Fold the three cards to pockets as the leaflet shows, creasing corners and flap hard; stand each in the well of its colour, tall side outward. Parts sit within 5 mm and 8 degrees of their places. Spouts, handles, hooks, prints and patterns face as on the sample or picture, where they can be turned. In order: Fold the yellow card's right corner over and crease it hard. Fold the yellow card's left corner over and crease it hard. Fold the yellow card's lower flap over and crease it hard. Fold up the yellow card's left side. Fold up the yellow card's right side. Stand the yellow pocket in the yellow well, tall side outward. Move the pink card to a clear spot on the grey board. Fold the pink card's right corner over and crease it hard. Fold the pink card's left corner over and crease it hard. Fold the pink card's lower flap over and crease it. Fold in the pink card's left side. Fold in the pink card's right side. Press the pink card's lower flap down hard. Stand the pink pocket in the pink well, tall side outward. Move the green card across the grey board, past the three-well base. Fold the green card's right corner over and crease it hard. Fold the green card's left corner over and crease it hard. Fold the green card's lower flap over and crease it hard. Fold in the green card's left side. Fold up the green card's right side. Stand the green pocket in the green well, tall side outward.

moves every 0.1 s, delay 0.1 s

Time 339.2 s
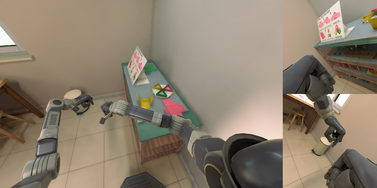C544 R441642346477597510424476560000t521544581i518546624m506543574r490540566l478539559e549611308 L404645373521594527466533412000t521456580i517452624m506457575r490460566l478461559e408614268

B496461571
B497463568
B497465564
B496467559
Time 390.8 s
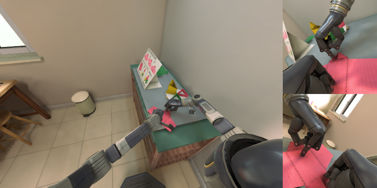C544 R553660369465594502412467534000t521544580i517549625m506543574r490540566l478538560e601604288 L537662351516597520464525410000t521456580i517454624m506457575r490460566l478461559e455623270

R500501503i500499500
R500501502i500498499 Li496490502
Ri500499500 Li496489503
R500503500i500497499
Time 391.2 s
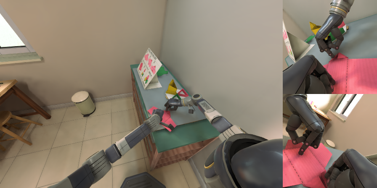C544 R553660370465594502412467534000t521544580i517548625m506543574r490540566l478538560e600603290 L537662351516597520464525410000t521456580i517454624m506457575r490460566l478461559e455623270

R500507499 Li496489503
R499510499 Li496491502
R500513499
R500514499 Li496493501
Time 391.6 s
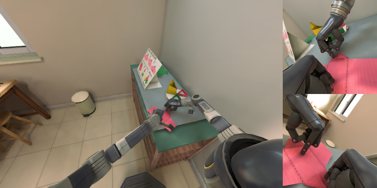C544 R553661371465593503412466533000t521544580i517546624m506543574r490540566l478538560e599604291 L537662351516597520464525410000t521456580i516448626m506457575r490460566l478461559e455623271

Ri500499499 Li497498500
Li498500500
Ri500500499 Li498501499
Ri500498500 Li498499500
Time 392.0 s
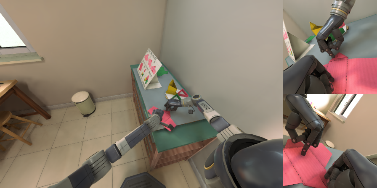C544 R553661371464593503412465533000t521544580i517547624m506543574r490540566l478538560e599604292 L537662351516597521464525410000t521456580i516445626m506457575r490460566l478461559e455623272

Ri500499500 Li499502499
Ri500498500 Li499504499
Ri500497499 Li500507498
Li499505498
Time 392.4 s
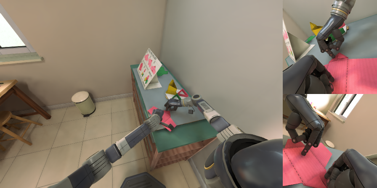C544 R553661371464593503412465533000t521544580i517547624m506543574r490540566l478538560e599604292 L537662352516597521464525410000t521456580i516445626m506457575r490460566l478461559e455623272

Ri500499499 Li499505498
Li500506498
Ri500498499
Ri500501500 Li500507498
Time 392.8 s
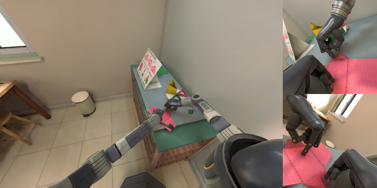C544 R553661371464593503413465533000t521544580i517547624m506543574r490540566l478538560e599604291 L537662352516597521464525410000t521456580i516446626m506457575r490460566l478461559e456623271

Li500508497
Ri500499500 Li501510497
Ri501495498
Ri500498499 Li501510496
Ri501495497 Li500507497
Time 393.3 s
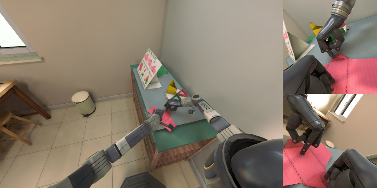C544 R553661371464593503413465533000t521544580i518547624m506543574r490540566l478538560e599604291 L537662352516597521464525410000t521456580i517450625m506457575r490460566l478461559e455623271

Ri500496498 Li500506497
Ri500497499 Li500503498
Ri501492497
Ri501495498 Li500505498
Ri501493497 Li499502500
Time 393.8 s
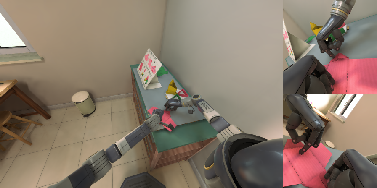C544 R553661371464593503413465533000t521544580i518546623m506543574r490540566l478538560e599604291 L537662352516597521464525410000t521456580i517453623m506457575r490460566l478461559e456623272

Ri501492497 Li501508497
R501513498 Li501506497
R501504498499500497500i502490496 Li502509496
R502493497499500496500i502490495e508493495
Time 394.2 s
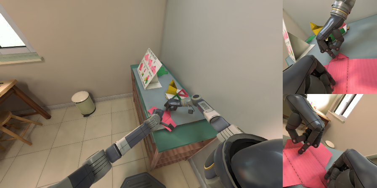C544 R553661371464593503412466533000t521544580i518545624m506543574r490540566l478538560e599604291 L537662352516597521464525410000t521456580i518456623m506457575r490460566l478461559e456623271

R507489487500500497500i502490495e514493485
R512492475501500498500i500501500e516498475 Li500505498
R509502479i498508504e507503482 Li500504498
R503510492i498509504 L498504496i500502499
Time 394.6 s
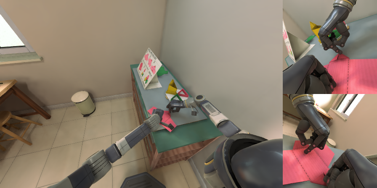C544 R557659364468595503411469534000t521544580i519538620m506543574r490540566l478538560e604603283 L537662351516597520464525410000t521456580i519461621m506457575r490460566l478461559e455623270

R499510499i499508503 L498498498501500500500i501503498
L496489498502500498500i500503498
Ri499505502 L487485490503500497500i499498501
R499502499500500499500i499506502 L476488480504500498500i498492504
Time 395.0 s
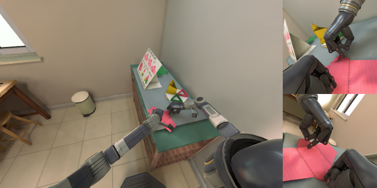C544 R557662363468595503411469533000t521544580i518544623m506543574r490540566l478538560e603604282 L535659350517596522465527410000t521456580i520463619m506457575r490460566l478461559e454624269

L470497475504500498500i498491504
Ri499504501 L471505476503500497500i499493503
Ri499504501 L482511485i499496502
L494514495
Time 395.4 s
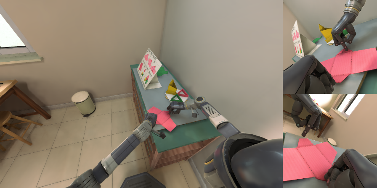C544 R557662363469595503411470533000t521544580i518545623m506543574r490540566l478538560e604604283 L524659340521594527466533412000t521456580i518454624m506457575r490460566l478461559e446632254

L502511501
Ri499505502 L505504503
Ri499506502 L504498503
L502496502
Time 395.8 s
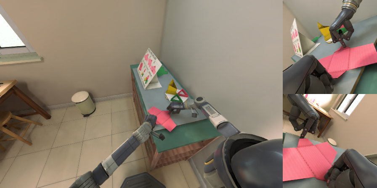C544 R557662363469595503411469533000t521544580i518545624m506543574r490540566l478538560e604604283 L524662341521594527466532412000t521456580i518454624m506457575r490460566l478461559e446632252

Ri499507502 L503494502e499498509
L505493503
Ri498508502 L507494505
L509494507
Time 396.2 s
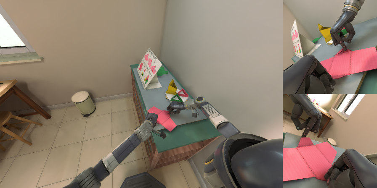C544 R557661363469595503411470533000t521544580i518546624m506543574r490540566l478538560e604604283 L526659342521594527466533412000t521456580i518455623m506457575r490460566l478461559e446631256

L510496509
Ri498508502 L511498509i499496501
Ri498509502 L509502507
L506505505
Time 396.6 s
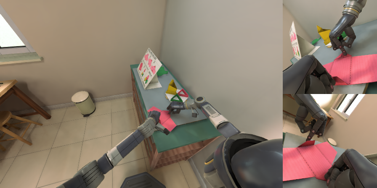C544 R557661363469595503411470533000t521544580i517546624m506543574r490540566l478538560e604604283 L531658346520594527466532412000t521456580i518455624m506457575r490460566l478461559e448628261

L503504502i499495502
Ri498510503 L500502500
Li499495502
Li499495501
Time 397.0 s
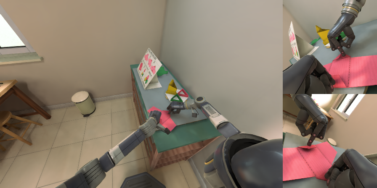C544 R557661363469595503411470533000t521544580i517549625m506543574r490540566l478538560e604604283 L532660347521594527466533412000t521456580i517453624m506457575r490460566l478461559e449628263

Ri499505501
Li500498501
Ri499503500 Li500498501
Ri499503500
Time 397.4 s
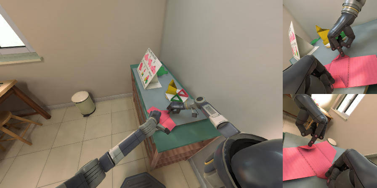C544 R557662363469595503411469533000t521544580i517552626m506543574r490540566l478538560e604604282 L532660347521594527466533412000t521456580i517450625m506457575r490460566l478461559e449628263

Ri499503500 L499500499
L496502498
Ri500501500 L494503497
L495502496i499500500
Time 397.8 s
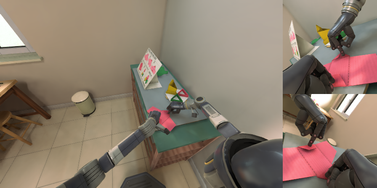C544 R557662363468595503411469533000t521544580i517551625m506543574r490540566l478538560e604604282 L531660347521594527466533412000t521456580i517449626m506457575r490460566l478461559e449628262

Ri500501500 L497501497
Ri500501500
Ri500501500 L499502499i500502499
L499504499i500503499
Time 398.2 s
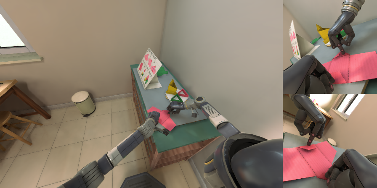C544 R557662363468595503411469533000t521544580i517550625m506543574r490540566l478538560e604604282 L530661346521594527466533412000t521456580i517449626m506457575r490460566l478461559e448629261

L499507499
L499511498
L499513498i500503499
hold
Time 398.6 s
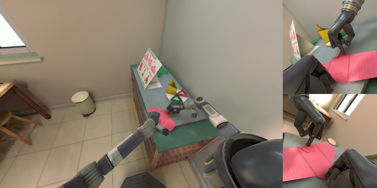C544 R557662364469595503411469533000t521544580i517549625m506543574r490540566l478538560e604604283 L530662347522593528466534412000t521456580i517450625m506457575r490460566l478461559e449629261

Ri499503500 L499513498i500503499
hold
Li500503499
Ri499504500 L499513497
Li500503499
Ri499504501
Ri499505501
hold
Li500503499
Ri499505501
hold
Li500504499
Ri499506501
Ri499506501
hold
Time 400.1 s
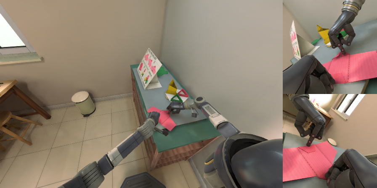C544 R557662364469595503411469533000t521544580i517550625m506543574r490540566l478538560e604604283 L530662347522593529466535413000t521456580i517452625m506457575r490460566l478461559e449629261

R500502500
hold
Ri499506501
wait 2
Li501504498
hold
Li501505498
Ri499506501 L499509497497499500500i501506498
L498498498493499497500
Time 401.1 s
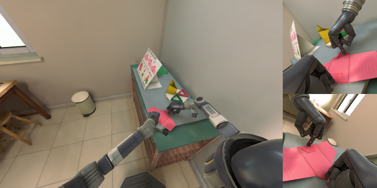C544 R557662364469595503411469533000t521544580i517550625m506543574r490540566l478538560e604604283 L530662347522593529466535413000t521456580i517451624m506457575r490460566l478461559e449629261

L494489505490499495500i501508497
L485484524491498493500i500503499
L477487539492498492500i499497501
L474493544491498492500i499495502
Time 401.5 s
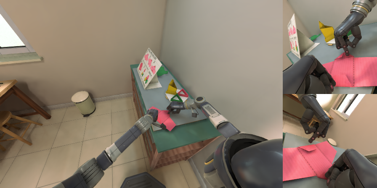C544 R557661363468595503411469533000t521544580i517551625m506543574r490540566l478538560e604604283 L527658351528594518471527408000t521456580i518457623m506457575r490460566l478461559e447627265

L474499543491498493500
L474505543491498493500
Ri499506501 L478507536493498493500
L488506518
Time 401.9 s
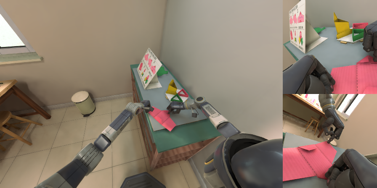C544 R557661363469595503411469533000t521544580i517550625m506543574r490540566l478538560e604604282 L516658370538592506476516404000t521456580i517453624m506457575r490460566l478461559e445618278

Ri499506501 L497505503
hold
L500501498
hold
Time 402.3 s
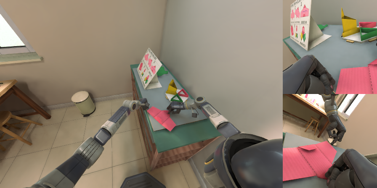C544 R557662363469595503411469533000t521544580i517551625m506543574r490540566l478538560e604604282 L513660375541591504477514404000t521456580i517453624m506457575r490460566l478461559e446615280

hold
Ri499505501
hold
R499503499499500497500 L500503499
R498504499499500494500 L499506499
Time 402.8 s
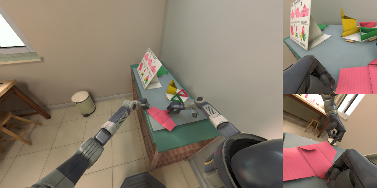C544 R557662363469595503411470533000t521544580i517551625m506543574r490540566l478538560e604604282 L513660375541591504477515404000t521456580i517453624m506457575r490460566l478461559e446615280

R498504500500500494500 L501505497
Ri499504501 L505501494
R500505499 L506495492e498501499
R500505499 L506489493
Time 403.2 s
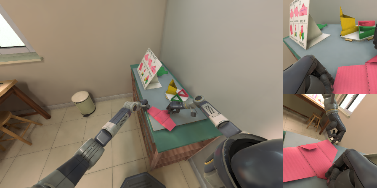C544 R557661364474597502409475534000t521544580i517551625m506543574r490540566l478538560e605603283 L515662374541591504477515404000t521456580i517452624m506457575r490460566l478461559e446616280

Ri499505501 L508483490
Ri499504500 L512479485
L516479481
L520482478
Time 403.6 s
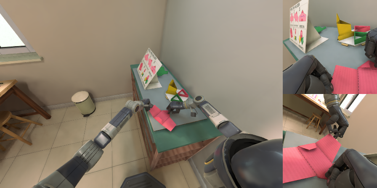C544 R557662363474597502409475534000t521544580i517551625m506543574r490540566l478538560e605603283 L519654369541591504478515404000t521456580i517452625m506457575r490460566l478461559e445617278

L522488475503501503500
L523494473508502507500
L523503473511503509500
L522510474512503510500
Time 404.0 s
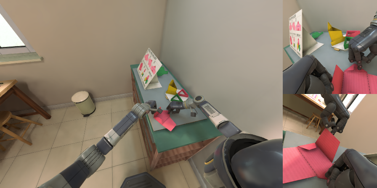C544 R557662364474597503409475534000t521544580i517551625m506543574r490540566l478538560e605603283 L529649358535593511475521406000t522456580i517451625m506457575r490460566l478461559e448621275

L518514478512503511500
L514515483511503510500
L508510490508502506500
L503504497
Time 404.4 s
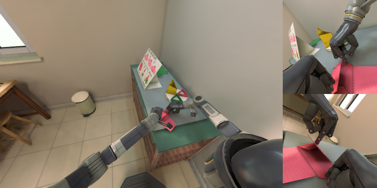C544 R557662364474596503409475534000t521544580i517551625m506543574r490540566l478538560e605603283 L536655350522594526467532411000t521456580i517452625m506457575r490460566l478461559e451624269

L500501499
hold
Ri499504501
L501497498
